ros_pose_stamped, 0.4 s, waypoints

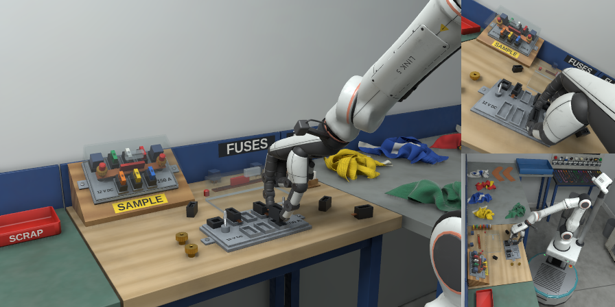R 329 -370 58, 21 1 -98, 58 -81 12, 18, tips 21 40 177, 22 94 178, 10 64 89, -14 61 79, -31 59 72. Base. Camera 310 536 415, 12 -96 -26, -99 -12 -2
pose: {position: {x: 0.3290, y: -0.3698, z: 0.0578}, orientation: {x: 0.945, y: 0.310, z: 0.103, w: 0.029}}
gripper: {position: 0.0178}
thumb: {thumb_x: 0.0214, thumb_y: 0.0399, thumb_z: 0.1767}
index: {index_x: 0.0218, index_y: 0.0940, index_z: 0.1782}
middle: {middle_x: 0.0096, middle_y: 0.0639, middle_z: 0.0893}
ring: {ring_x: -0.0141, ring_y: 0.0610, ring_z: 0.0795}
little: {little_x: -0.0311, little_y: 0.0593, little_z: 0.0723}
base: {forward: 0.0000, left: 0.0000, turn_left: 0.000}

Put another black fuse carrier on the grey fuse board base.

pose: {position: {x: 0.3259, y: -0.3672, z: 0.0501}, orientation: {x: 0.948, y: 0.303, z: 0.095, w: 0.031}}
gripper: {position: 0.0020}
thumb: {thumb_x: 0.0223, thumb_y: 0.0524, thumb_z: 0.1739}
index: {index_x: 0.0234, index_y: 0.0816, index_z: 0.1752}
middle: {middle_x: 0.0096, middle_y: 0.0634, middle_z: 0.0896}
ring: {ring_x: -0.0143, ring_y: 0.0615, ring_z: 0.0792}
little: {little_x: -0.0303, little_y: 0.0590, little_z: 0.0728}
base: {forward: 0.0000, left: -0.0001, turn_left: 0.000}
